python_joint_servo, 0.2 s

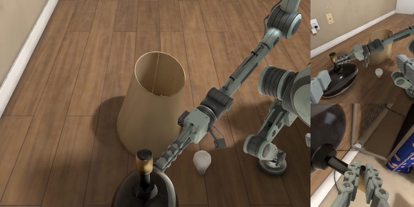R joints -4 7 -4 76 -4 2 88, 622 -238 271, 96 5 -28, 26 24 93, 10. L joints 11 25 -11 98 96 -83 114, 480 53 493, -3 -95 -32, -99 -1 11, 116. Torso joints 58. Camera 1136 229 976, -57 -56 -60, -70 71 1
right.servo_j([-0.075, 0.129, -0.071, 1.324, -0.065, 0.043, 1.532])
right.gripper.move(0.010)
left.servo_j([0.196, 0.430, -0.194, 1.719, 1.668, -1.450, 1.989])
left.gripper.move(0.116)
torso.move(0.058)

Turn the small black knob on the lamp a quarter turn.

right.servo_j([-0.077, 0.126, -0.071, 1.365, -0.085, -0.049, 1.509])
right.gripper.move(0.000)
